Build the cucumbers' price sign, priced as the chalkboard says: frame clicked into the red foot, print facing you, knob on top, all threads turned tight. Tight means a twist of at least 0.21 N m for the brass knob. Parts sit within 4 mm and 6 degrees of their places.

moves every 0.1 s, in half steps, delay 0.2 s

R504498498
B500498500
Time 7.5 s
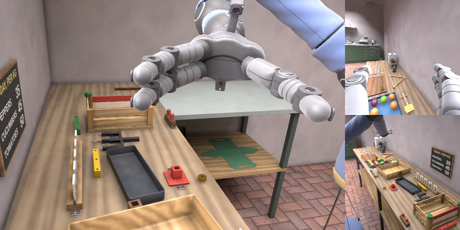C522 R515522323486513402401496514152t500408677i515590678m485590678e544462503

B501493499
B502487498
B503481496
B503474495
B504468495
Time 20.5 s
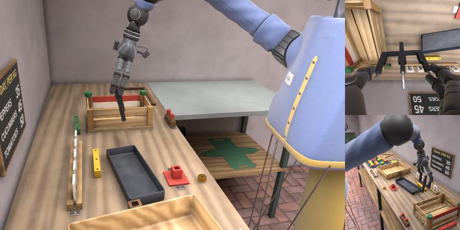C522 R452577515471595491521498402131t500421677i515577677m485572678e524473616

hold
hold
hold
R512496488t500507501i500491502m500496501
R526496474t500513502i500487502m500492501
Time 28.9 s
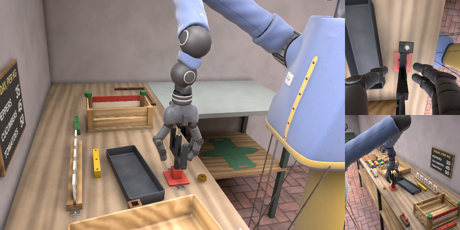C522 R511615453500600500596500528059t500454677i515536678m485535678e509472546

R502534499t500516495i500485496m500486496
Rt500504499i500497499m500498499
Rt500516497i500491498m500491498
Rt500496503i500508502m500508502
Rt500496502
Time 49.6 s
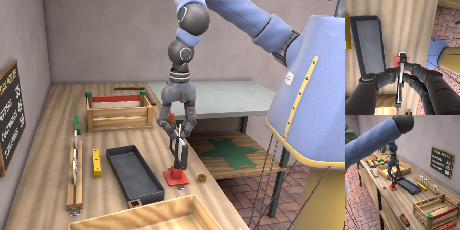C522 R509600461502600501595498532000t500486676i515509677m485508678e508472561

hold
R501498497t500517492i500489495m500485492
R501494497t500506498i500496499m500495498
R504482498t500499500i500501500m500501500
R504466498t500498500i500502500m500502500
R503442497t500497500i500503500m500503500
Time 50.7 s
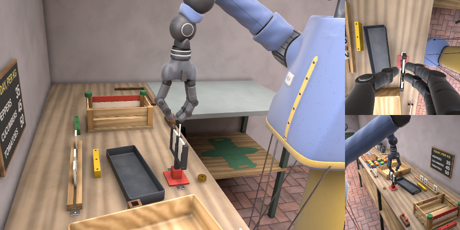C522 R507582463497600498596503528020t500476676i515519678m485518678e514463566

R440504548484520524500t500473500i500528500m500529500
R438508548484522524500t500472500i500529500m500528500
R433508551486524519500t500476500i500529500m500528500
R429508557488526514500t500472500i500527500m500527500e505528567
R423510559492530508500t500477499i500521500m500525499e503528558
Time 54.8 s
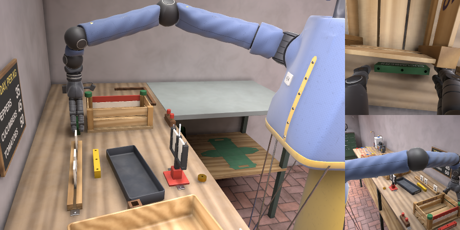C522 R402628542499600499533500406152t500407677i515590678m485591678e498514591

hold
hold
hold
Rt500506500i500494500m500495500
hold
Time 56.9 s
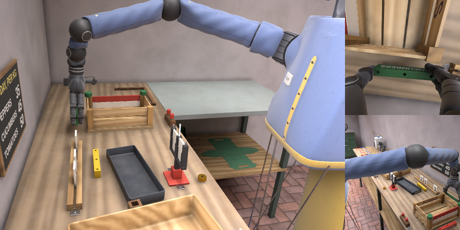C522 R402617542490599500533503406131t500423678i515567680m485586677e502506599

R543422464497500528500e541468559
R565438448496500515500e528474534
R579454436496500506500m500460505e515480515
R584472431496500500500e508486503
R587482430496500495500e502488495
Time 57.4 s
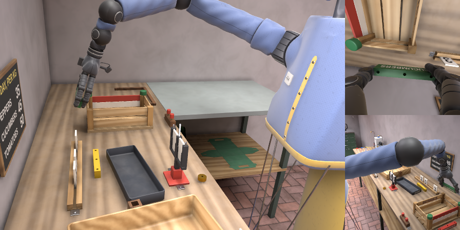C522 R412596534462593497530509405131t500423678i515567680m485586677e514494617

R587484430495500493500e500488489
R587484428496500495500t500529503i500492501m500459506
R589484429496500495500
R589484429495500493500
R587484428495498493500e494486476
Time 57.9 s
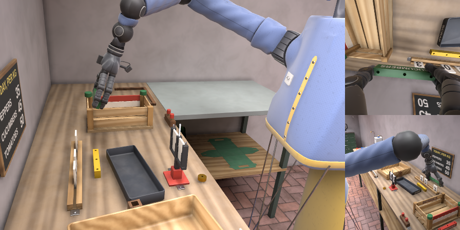C522 R435590516463593493530505405131t500423678i515567680m485586677e515489615

R587486428496498495500e494484470
R587484428496500495500e491486469
R587484430495500493500m500458506e490488467
R587484430495500493500e491486465
R588484427495500493500e492486460
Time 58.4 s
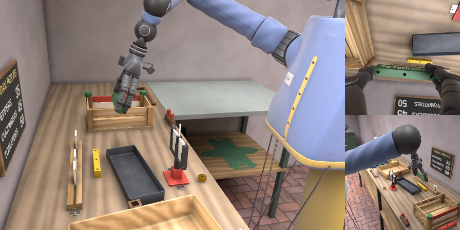C522 R459587497466593489530500405132t500422678i515567680m485586677e514484607

R587484428495500493500e491486458
R587484428496500491500e489486450
R587484428502498484500i500493501m500457506e490478437
R582482428507498475500e503450416
R578482429513500468500e506448402
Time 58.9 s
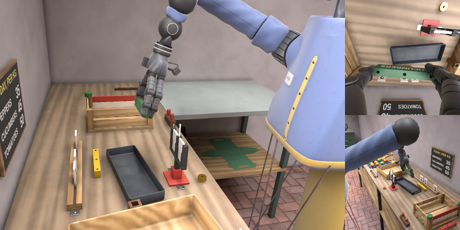C522 R482583478471595485530494405132t500422678i515567680m485586677e512478594

R577482430517500469500e497470397
R576486433516500471500e505468395
R563490445513500479500e517458412
R546492461506500489500t500528503m500456506e512474442
R527494477502500495500
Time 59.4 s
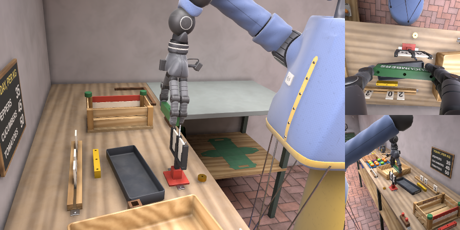C522 R505579459495600497529498404132t500422678i515567680m485586677e513466567

hold
hold
hold
hold
R505498496m500455506
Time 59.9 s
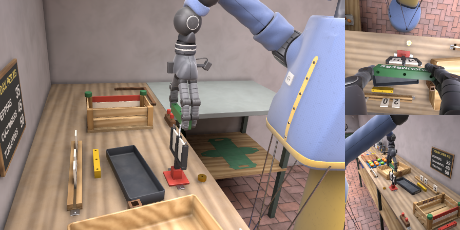C522 R511578455500600500529500404132t500422678i515567680m485586677e515462559

hold
R503498497
R503498497
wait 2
R503502501502500499500
R503508501504498498500
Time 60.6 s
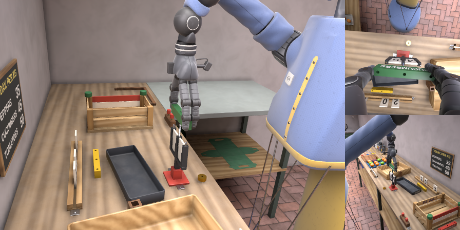C522 R511579454500600500529500404132t500422678i515567680m485585677e515462559

R502512499
R502512499
R502516499
R502522499
R504530498i500494500m500454505
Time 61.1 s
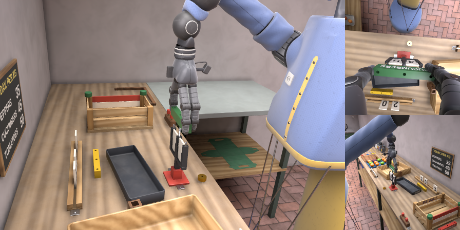C522 R511582455501600501530501404132t500422678i515567680m485585677e514463558

R504532498
R502528499
R502522499
R503518497
R503514497e495508498
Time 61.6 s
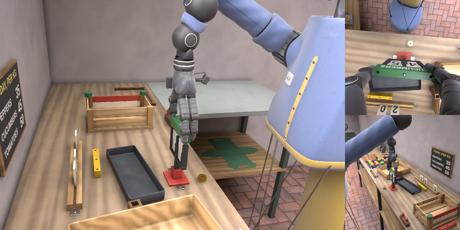C522 R511590455501600502530501404132t500422678i515566680m485585677e511468557

R504506498
Ri500495501m500452505
hold
hold
Rt500514502i500497500m500476505
Rt500499500i500500499m500500501
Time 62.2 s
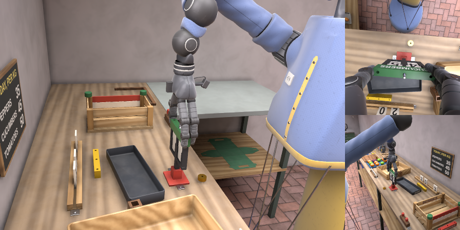C522 R511592455501600501530501404132t500422678i515566680m485585677e510469556

Rt500499500i500502500m500501500
Rt500498500i500503500m500503500
Rt500497500i500505500m500503500
R501500497t500493500i500515500m500504501
Rt500490499i500520499m500502501
Ri500522497m500500501
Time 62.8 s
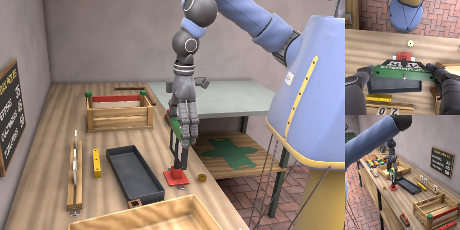C522 R511593455501600501530501405140t500417677i515570680m485590677e510470556

Ri500518495
Ri500505498
R504490498i500498500m500499500
R504478498i500495501
R502468499i500497501
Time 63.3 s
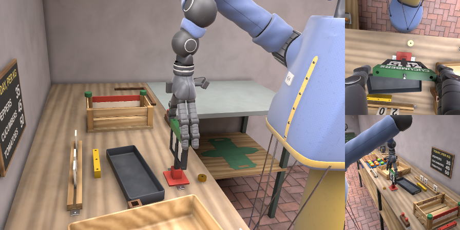C522 R511593455501600501530501404152t500408676i515595677m485592678e510470556

R501466497
R501474497
hold
R502496499
hold
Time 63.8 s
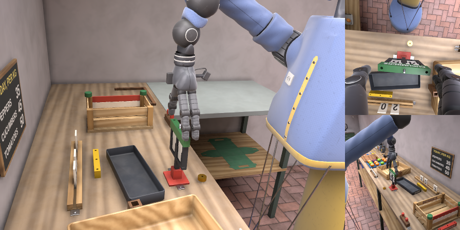C522 R511586455501600501530501404152t500408676i515591678m485591678e512466557

hold
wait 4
R504482498498496501500t500509500i500491500m500491500
R512468497497492503500t500513500i500487500m500487500e514480513
R540458496491486510500t500512500i500488500m500488500e523468523
R569460492487480516500t500509500i500489500m500489500
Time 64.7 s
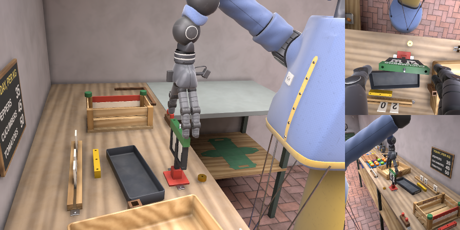C522 R511584455500600500531500405150t500413677i515585678m485585678e512466558

R586482491486474517500t500507500i500489500m500488500
R586516491486470517500t500506500i500489500m500488500
R564558492490468513500t500506500i500489500m500488500e485520491
R539590494498466510500t500506500i500489500m500488500
R517604495502464506500t500507500i500488500m500488500
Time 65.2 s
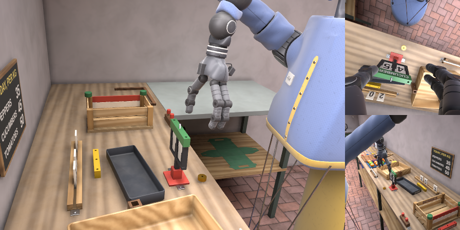C522 R530581453486598487553496415117t500427677i515567678m485567678e517459563

R507606497503466503500t500508500i500488500m500488500e458568468
R504604500503470503500t500509500i500488500m500488500e461566471
R504594500502474506500t500509500i500488500m500488500e466564471
R504568500500482504500t500509500i500488500m500488500e475552482
R504542498499490503500t500509500i500495500m500495500
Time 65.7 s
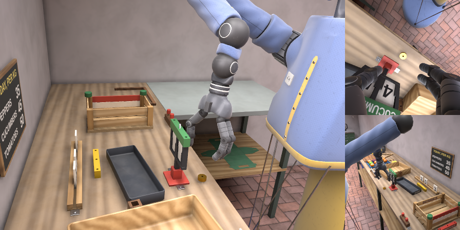C522 R533610453486598486576501435089t500439677i515550678m485549678e508473552

R502518499501496502500t500509500i500495500m500495500
Rt500511500i500496500
Rt500511500
R504498498t500504499i500495499m500495499
Rt500501500i500499500m500499500
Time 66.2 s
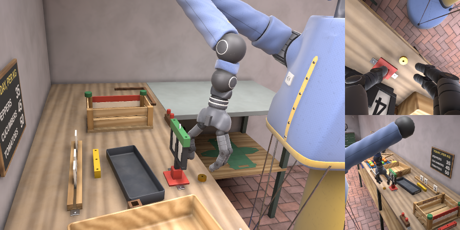C522 R533618453485598485580503441065t500453677i515540678m485540678e504481549

R501502497501500497500t500505500i500495500m500495500
R501508497507500495500t500505500i500495500m500496500
R500520496512500488500t500505500m500495500
R499532494516500482500t500505500i500495500m500495500
R498542496517500484500t500505500i500495500m500495500
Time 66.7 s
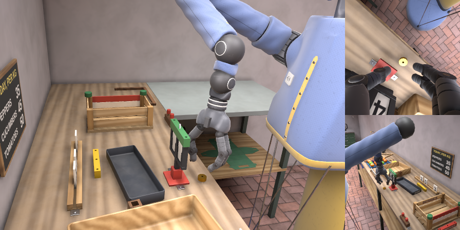C522 R533620453488599488581503441052t500460677i515534678m485534678e504482548

R501548497514500487500t500505500i500495500m500495500
R501542497508500492500t500505500i500495500m500495500e490532476
R502532499t500505500i500495500m500495500
R502518499t500505500i500495500m500495500
Rt500505500i500495500m500495500
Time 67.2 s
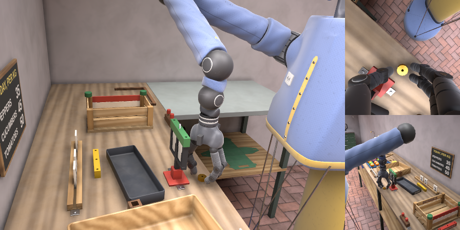C522 R532632452500600500581499441038t500467677i515528678m485527678e500491540

Rt500505500i500495500m500495500
R503500497t500505500i500495500m500495500
Rt500505500i500495500m500495500
Rt500505500i500495500m500495500
Rt500505500i500495500m500495500
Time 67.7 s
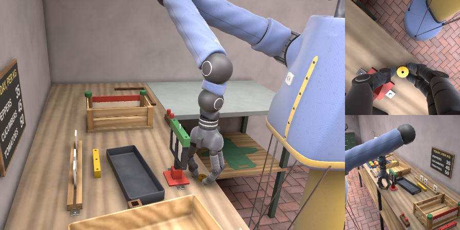C522 R533633452500600499581500441024t500474677i515520678m485520678e500492539

R504490498t500502500i500499500m500499500
R504476498t500509497i500495498m500495498
R502452499t500516493i500489495m500489495
R502428499t500520492i500485494m500485494
R501414497e525442522
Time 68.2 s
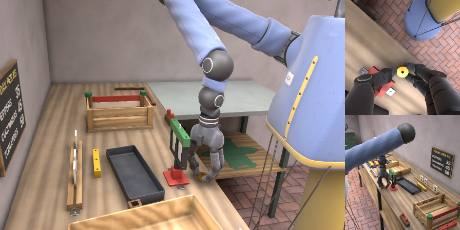C522 R533630452500600499581500441018t500477677i515517678m485517678e500491540

R501410497m500485494e528438525
R501410497502500499500e528444525
R502412499e526448526
R501412497e529448527
R501412497500498500500e529450527
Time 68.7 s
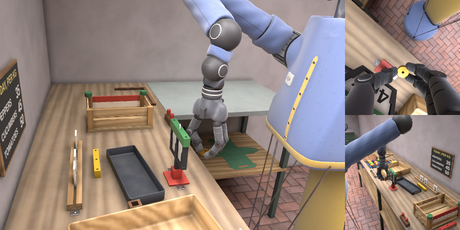C522 R533607452500600499581500441016t500478676i515516678m485517678e507475547

R502428499500474500500e528456520
R501448497502442499500e524462511
R501464497502422499500e522468506
R501470497500414500500e523468508
R499474498500412500500e523470508
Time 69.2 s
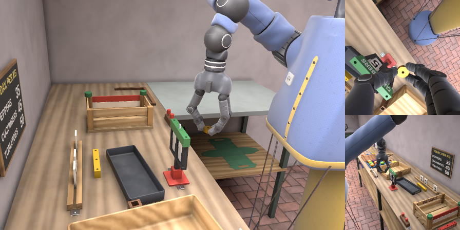C522 R533588453500600500594500467016t500478676i515516678m485517678e515462552

R496474500500412500500e523470508
R494476501500412500500e521472508
R490478502500412500500e520474507
R487484501500412500500e518478507
R483486501498410501500e518480505
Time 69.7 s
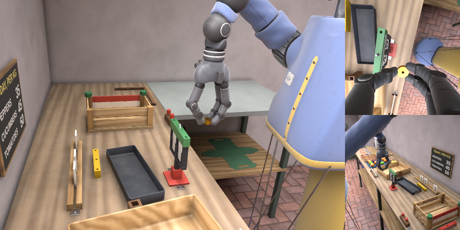C522 R531581453500600500588500548016t500478676i515516678m485517678e522453554

R483490501498410501500e517482504
R482494503500412500500e516482502
R482496503501412502500e515484500
R482496503499412503500e515484500
R482498503498412501500e515484500
